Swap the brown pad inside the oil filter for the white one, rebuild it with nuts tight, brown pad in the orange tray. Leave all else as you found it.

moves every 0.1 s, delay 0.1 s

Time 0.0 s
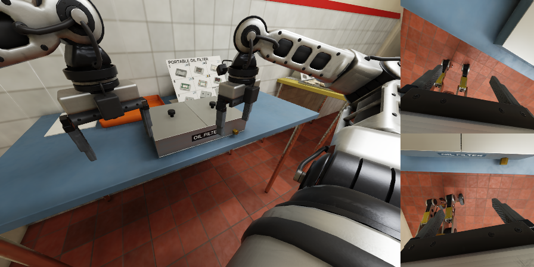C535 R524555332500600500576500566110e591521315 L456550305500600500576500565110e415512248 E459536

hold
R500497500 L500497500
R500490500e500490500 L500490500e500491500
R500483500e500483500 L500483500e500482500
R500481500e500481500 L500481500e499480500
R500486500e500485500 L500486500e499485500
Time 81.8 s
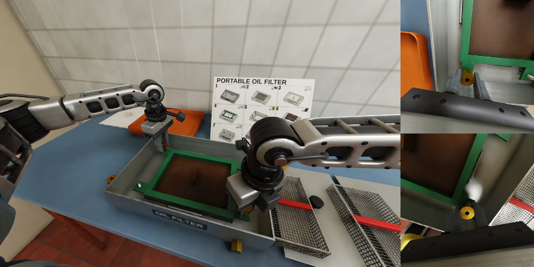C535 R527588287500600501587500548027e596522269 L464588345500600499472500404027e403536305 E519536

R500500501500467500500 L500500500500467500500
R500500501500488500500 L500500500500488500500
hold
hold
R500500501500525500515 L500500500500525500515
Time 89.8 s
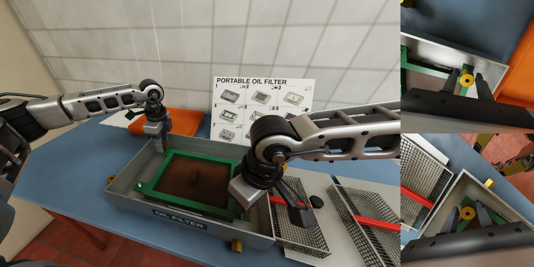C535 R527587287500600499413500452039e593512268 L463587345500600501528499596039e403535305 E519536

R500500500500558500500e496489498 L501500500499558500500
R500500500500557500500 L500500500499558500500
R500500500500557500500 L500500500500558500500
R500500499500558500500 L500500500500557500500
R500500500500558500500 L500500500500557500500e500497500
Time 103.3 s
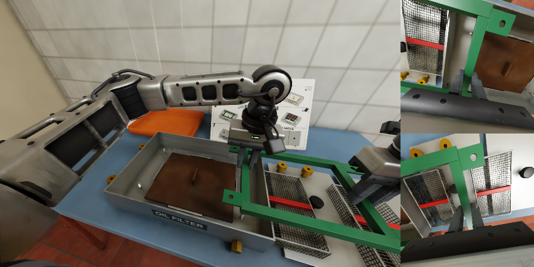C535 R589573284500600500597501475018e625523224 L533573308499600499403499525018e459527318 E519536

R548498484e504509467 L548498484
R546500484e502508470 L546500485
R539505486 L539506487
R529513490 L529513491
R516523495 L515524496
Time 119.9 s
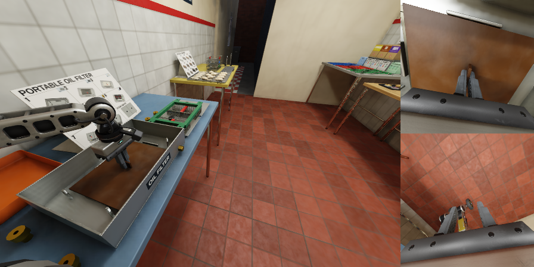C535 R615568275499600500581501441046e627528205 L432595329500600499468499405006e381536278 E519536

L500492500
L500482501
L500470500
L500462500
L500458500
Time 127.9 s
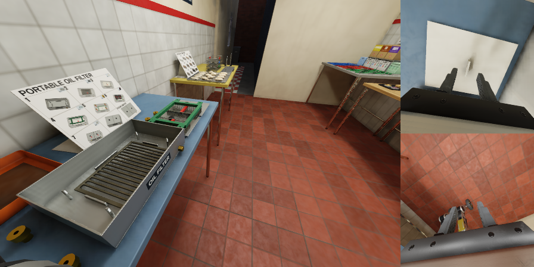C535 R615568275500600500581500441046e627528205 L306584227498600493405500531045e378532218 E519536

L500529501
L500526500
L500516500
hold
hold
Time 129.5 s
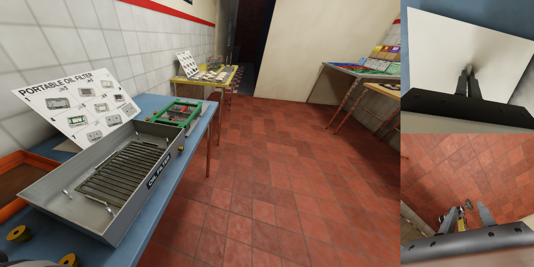C535 R615568275500600500581500441046e627528205 L306593228498600493405500531005e378537219 E519536

L500451499
L500455500
L500473501
L500491500
hold
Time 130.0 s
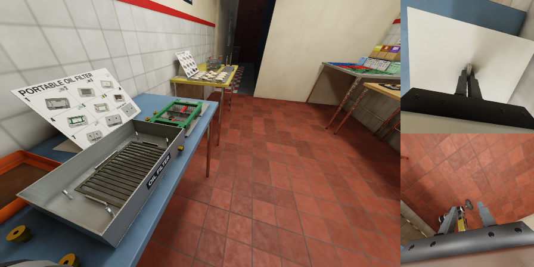C535 R615568275500600500581500441046e627528205 L306572228498600493405500531005e378525220 E519536

hold
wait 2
L512500510500504500500
L524500520500508500500
L531500524500510500500e513503471
L536500528500511499500e512504476
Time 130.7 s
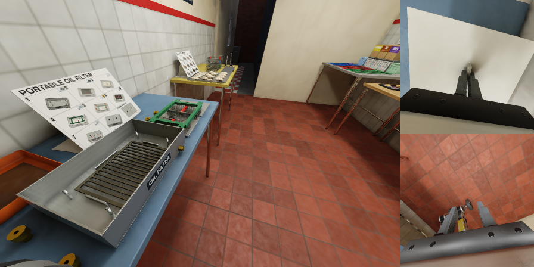C535 R615568275500600500581500441046e627528205 L311573232497600493407500537005e381525214 E519536

L540500532501513499500e513503478
L542500534501514499500e509509484
L542500534500514499500e503527492
Re500499500 L541500534500514500500e500529497
L541500534500513500500e499518501
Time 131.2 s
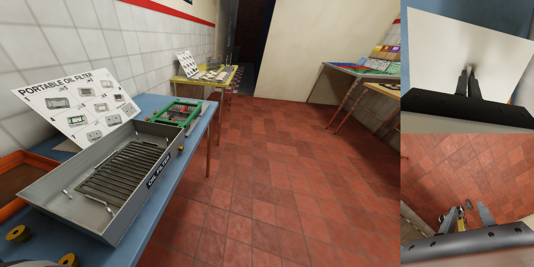C535 R615568275500600500581500441046e627528205 L332572249496600493419500558005e386530204 E519536

L542499534500513499500e499499501
Re500499499 L542500534500514499500e498490503
L542500534500514499500
L542500535501514499500
L542499535501514499500
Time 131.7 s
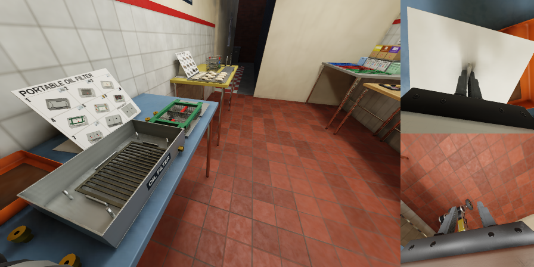C535 R615569275500600500581500441046e627528205 L355573267494600494436501577005e385533205 E519536

L542500535500514500500e489492520
L542500534500514500500e489486523
L542500534500513499500e488490527
L542500534500513499500
L541500534500514500500e488490538
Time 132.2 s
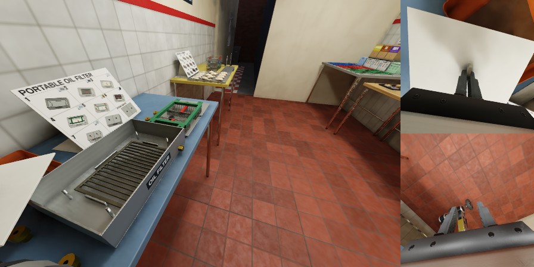C535 R615568275500600500581500441046e627528205 L378572286493600496458501591005e379527217 E519536

L541500534501514500500e490490541
L542500534501514499500e491499546
L542500534500513499500e493505551
L541500534500513500500e497508555
L541500534500514500500
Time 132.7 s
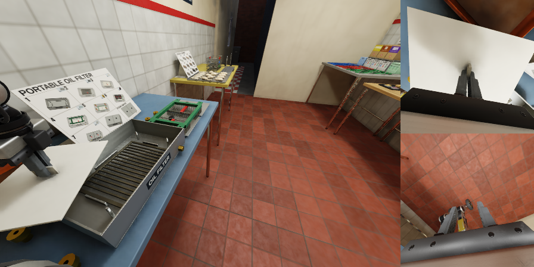C535 R615568275500600500581500441046e627528205 L399573303493600498481500598005e374526242 E519536

L541499533501514500500
L541500533501513500500
L540501533500513500500
L537506530500514500500
L531514525501514500500
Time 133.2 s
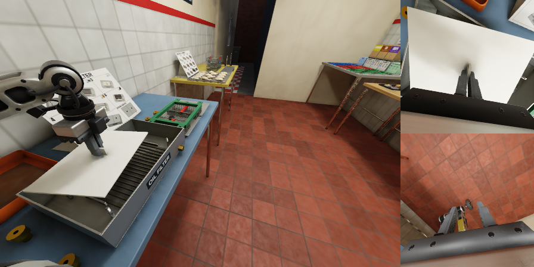C535 R615568275500600500581500441046e627528205 L424572324492600500510501600005e379533274 E519536

L517531514501513500500
L505541504500512499500
L500527500500508499500
L499508499
hold
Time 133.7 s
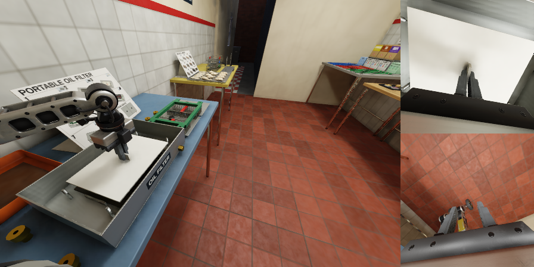C535 R615568275500600500581500441046e627528205 L433587330493600502531500595005e383538282 E519536

hold
L500500500
hold
L500505500
L500514500500499500500
L500519500
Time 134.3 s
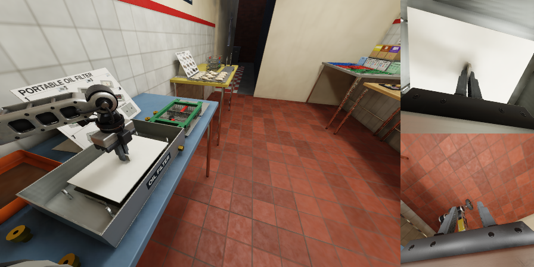C535 R615568275500600500581500441046e627528205 L433588330493600502532500595005e383538282 E519536

L500519500
L500514500
hold
hold
L500502500500500500540
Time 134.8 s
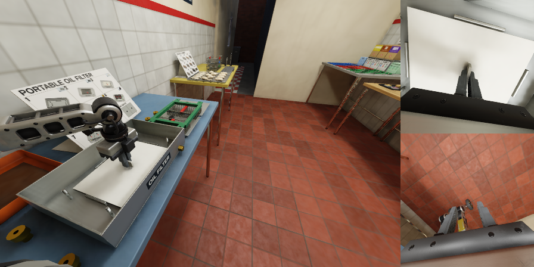C535 R615568275500600500581500441046e627528205 L433595331493600502531500595005e383539282 E519536

L500502500500500500540
L500501500500500500530
hold
hold
L500490500
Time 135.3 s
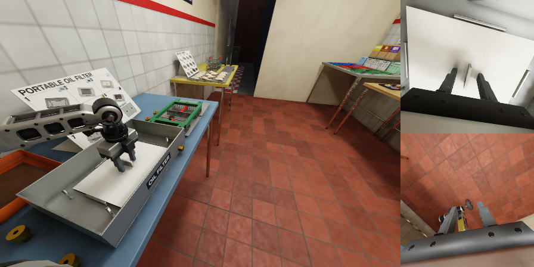C535 R615568275500600500581500441046e627528205 L433596330493600502531500595046e383539281 E519536

L500476500
L504463499500505500500
R500500500500499500500 L510455498500513500500e504494509
R500500500500498500500 L524461493499518499500e509496516
R500500500500496500500 L541476487499520499500
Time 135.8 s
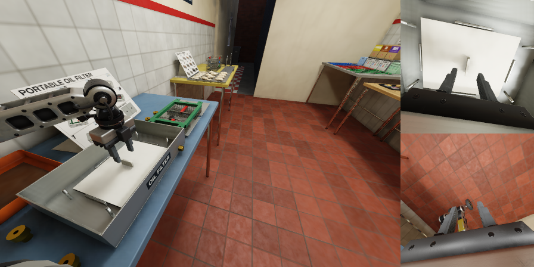C535 R615568275500600500581500442046e627528205 L435581330493600503540500592046e383537283 E519536

R500500500500495500500 L554489483499520500500
R500500500500495500500 L560495481499519499500
R500500500500495500500 L561497480499519499500e537499538
R500500500500495500500 L561497480499520499500e541486536
R500500500500495500500e500499500 L562496481499520499500e545480533
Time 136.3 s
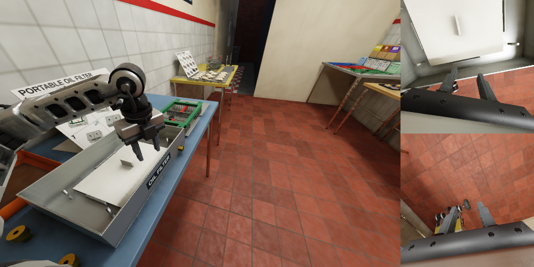C535 R615568275500600500586500449046e627528205 L463573321496600504571500571046e399539301 E519536

R500500500500494500500e500501501 L562497480499519499500e551483530
R500500500500494500500 L561497480499519499500e556484526
R500499500500495500500 L561496480499519499500e557487521
R499500500500495500500 L561496481499519499500e561490515
R499500500500495501500 L562497481498520499500
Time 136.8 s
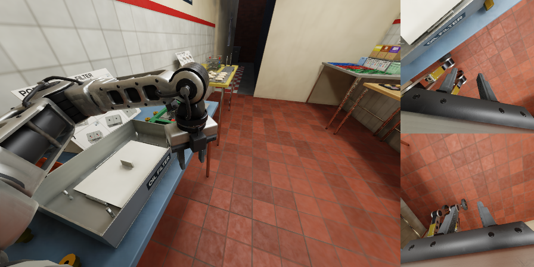C535 R615568275500600500591500458046e627528205 L497572310498600504592501540046e428529317 E519536

R500499500500495501500 L562496480498520499500
R500499500500495500500 L561496480499519498500
R500500500500494500500 L561496481499519498500
R500500500500494500500 L562496481499520499500
R500500500500495500500 L562496480499520499500
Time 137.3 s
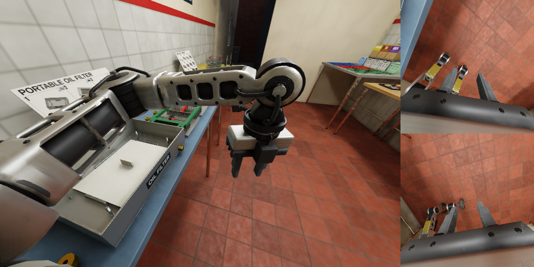C535 R615567275500600500595500468046e627528205 L531569299499600501600501504046e463526318 E519536

R500500500500495500500 L561497480499519499500
R499500500500496500500 L545498487500514499500
L520499495500507499500
hold
hold
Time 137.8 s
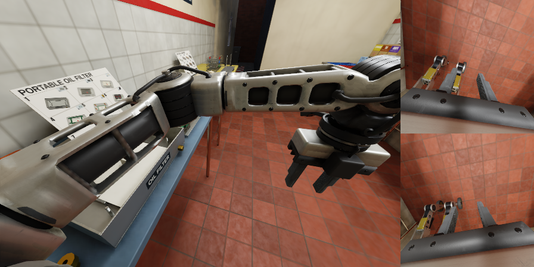C535 R615567275500600500597500475046e627528206 L556567290499600500597501475046e487524308 E519536

hold
hold
B501500500
B506500500
B514500500
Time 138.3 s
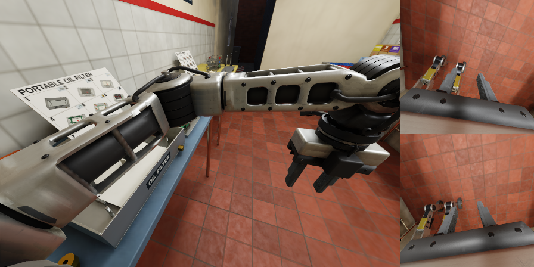C535 R615567275500600500597500475046e627528206 L556567290500600500597500475046e487524308 E519536

B523500500
B531500500
B539500500
B546500500
B553500501
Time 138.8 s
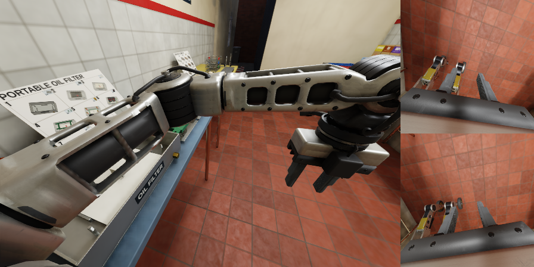C535 R615567275500600500597500475046e628528208 L556567290500600500597500475046e488524310 E519536

B558500501
B562500500
B565500500
B568500500
B569500501
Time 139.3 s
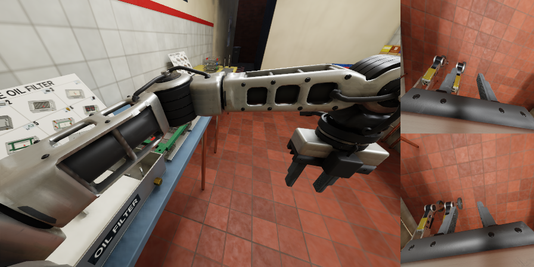C535 R615567275500600500597500475046e627528206 L556567290500600500597500475046e487524308 E519536

B568500501
B566500500
B564500500
B560500500
B555500500
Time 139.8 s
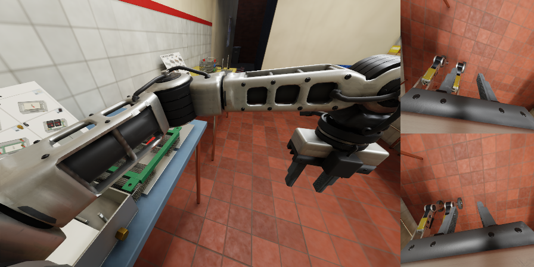C535 R615567275500600500597500475046e627528205 L556567290500600500597500475046e487524308 E519536

B549500500
B543500501
B535500501
B527500500
B519500500
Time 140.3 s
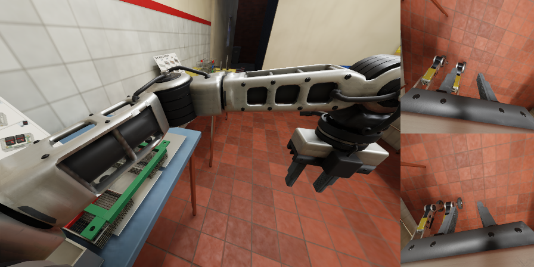C535 R615567275500600500597500475046e627528205 L556567290500600500597500475046e487524307 E519536

B510500500
B502500501
B499500506
B500500513
B501500521
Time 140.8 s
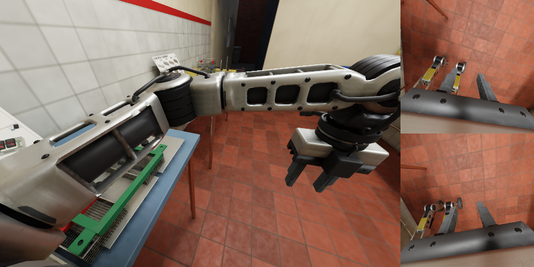C535 R615567275500600500597500475046e627528206 L556567290500600500597500475046e487524308 E519536

R500500502 B501500527
B500500534
B500500540
B500500546
L500500501500499500500 B500500551
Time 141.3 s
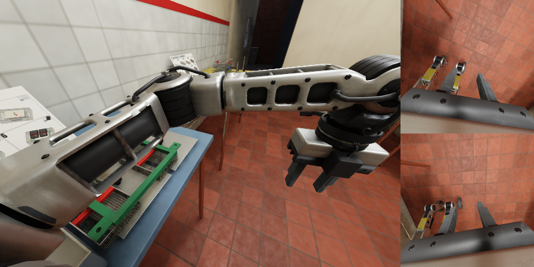C535 R615567275500600500597500475046e627528208 L556567290500600500597500475046e486524308 E519536

B500500557
L499500500 B500500562
R499500501 B500500566
B500500570
L500500500 B500500574
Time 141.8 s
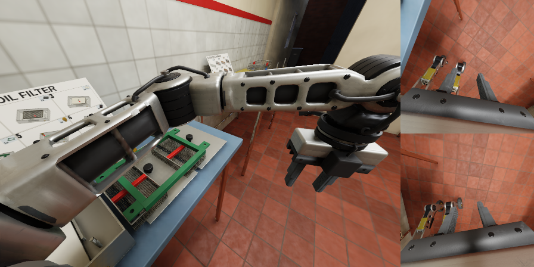C535 R615567275500600500597500475046e627528206 L556567290500600500597500476046e487524308 E519536

B500500577
B500500579
R500500500 B500500581
B500500582
B500500582
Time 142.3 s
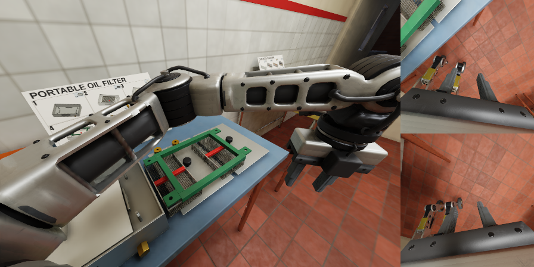C535 R614567275500600500597500475046e627528206 L556567290500600500597500476046e487524308 E519536

B500500583
B500500582
B500500581
B500500579
B500500577
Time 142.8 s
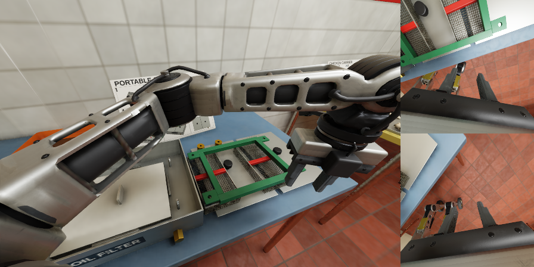C535 R615567275500600500597500475046e627528206 L556567290500600500597500476046e487524308 E519536

B500500574
B500500571
B500500567
B500500563
B500500558
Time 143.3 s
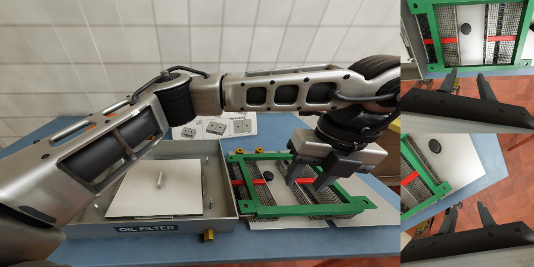C535 R615567275500600500597500475046e627528209 L556567290500600500597500476046e485524308 E519536

B500500552
B500500547
R501500499 B500500541
B500500535
B500500528
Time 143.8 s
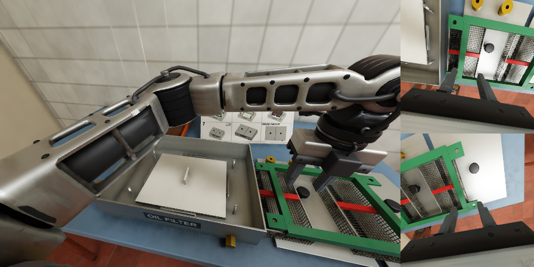C535 R615567275500600500597500475046e627528206 L556567290500600500597500476046e487524308 E519536

B500500521
R500500499 B500500514
L501500499 B500500508
hold
hold
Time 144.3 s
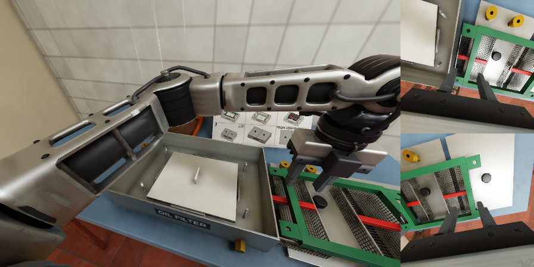C535 R615567275500600500597500475046e627528205 L556567290500600500597500476046e487524308 E519536

hold
L500500500500501500500
hold
hold
R504517499 L504516499
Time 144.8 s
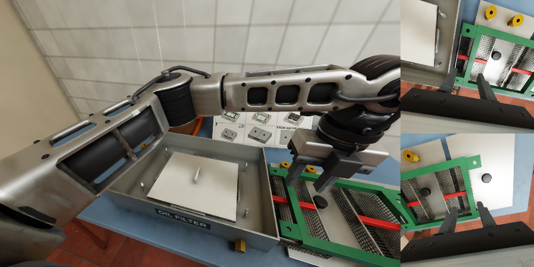C535 R615567275500600500597500475046e627528206 L556567290500600500597500475046e487524308 E519536

R508532498 L507532498
R507535498 L507535499
R503530499 L503529499
R501526500 L501526500
R500523500 L500523500
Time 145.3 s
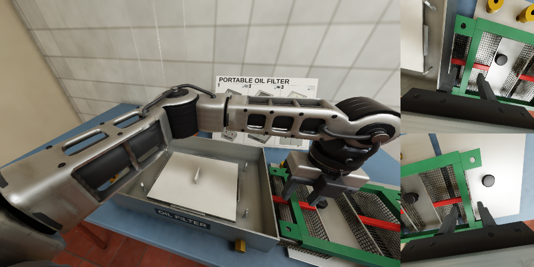C535 R617582274500600500597500475046e627531203 L559582290500600500597500475046e489531307 E519536

R500514500 L500514500
hold
L500500500
R500500500500501500460 L500500500500501500460
R500500500500501500460 L500500500500501500460
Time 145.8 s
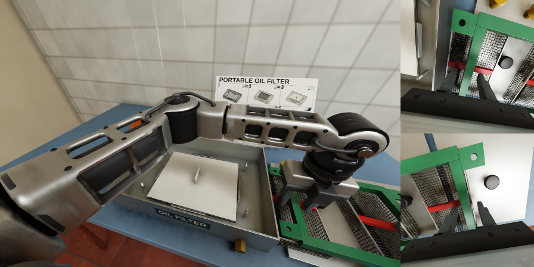C535 R617587274500600500597500475046e627532203 L559587290500600500597500475046e489534308 E519536

R500500500500500500460 L500500500500500500460
R500500500500500500483 L500500500500499500482
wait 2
R500492500 L500493500
R500484500 L500485500
R500476500 L499476501
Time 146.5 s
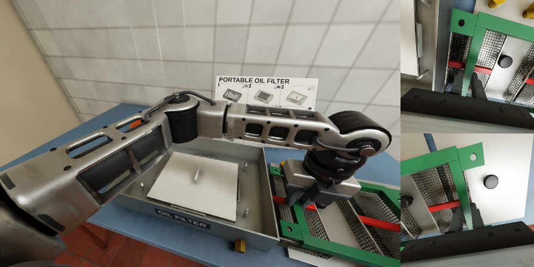C535 R617586274500600500597500474018e627532203 L559585289500600500597500474018e489534307 E519536

R500470500 L499471500
R500470500 L500471501
R500475500 L500475501
R500485500 L499485500
hold
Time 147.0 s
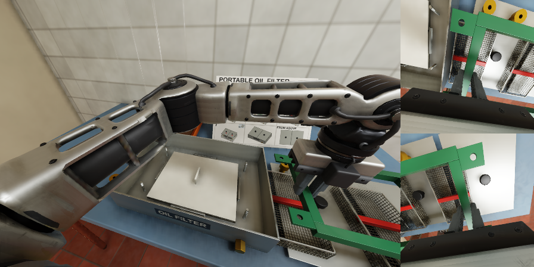C535 R617572274500600500597500474018e627530204 L559572290500600500597500474018e489527307 E519536

hold
R500499499500500500500 L500499501500500500500
hold
hold
R479498507 L478499507
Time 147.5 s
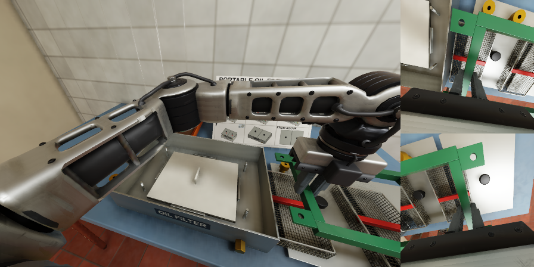C535 R617572274500600500597500474018e627530204 L559572290500600500597500474018e489526307 E519536

R458498514e500492522 L457499514
R448497518e499489529 L448498518
R449498517e498490531 L449498517
R451499516e496491534 L450498516
R450499516e493492538 L450498516
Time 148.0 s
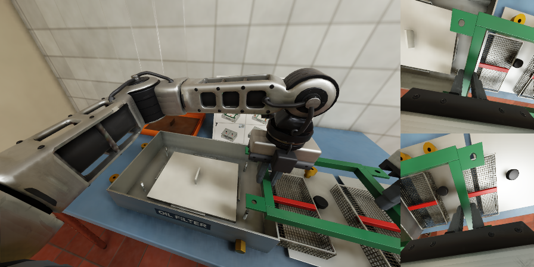C535 R597572281500600500597500474018e627526216 L539572296501600500597499474018e470528316 E519536

R450498517e490491540 L449499517
R450499516e486490542 L449499517
R450498516e483490542 L449498516
R450498516e480493542 L450498516
R451499516e476494542 L450499517
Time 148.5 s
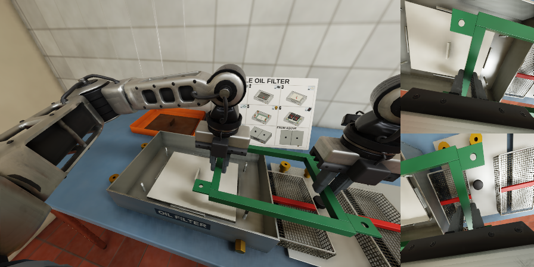C535 R567572291500600499597500474018e620521239 L509572307501600500597499474018e441530319 E519536

R451499517e471491541 L450499517
R450498517 L450499516
R450498516 L450498516
R451499516 L450498517
R453500516 L453500516
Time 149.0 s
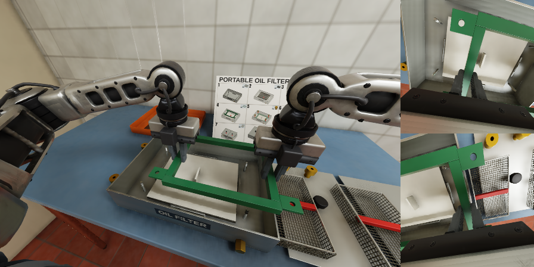C535 R543572299500600499597500474018e604518261 L484572315501600500596499474018e413532311 E519536

R463509512 L463509512
R475520508 L475520508
R489531504 L488530504
R497534501e496513505 L496535501
R500522500 L499523500
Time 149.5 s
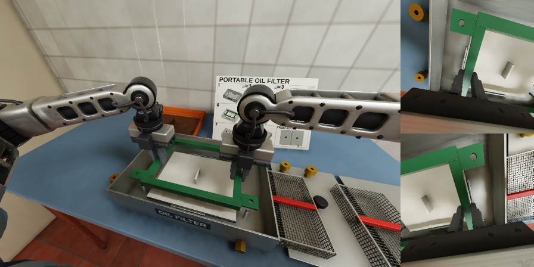C535 R526583305500600499597500474018e590522273 L467583321501600500596499474018e398536301 E519536

R500506500
hold
hold
R502501500 L501501500
R503505500 L502505500
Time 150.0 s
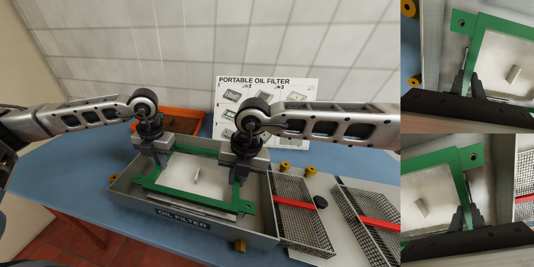C535 R525587305500600499597500474018e589524273 L467587321501600500597499474018e398538300 E519536

R502508500 L502508500
R501508500 L501509500
R501505500 L500505500
hold
hold
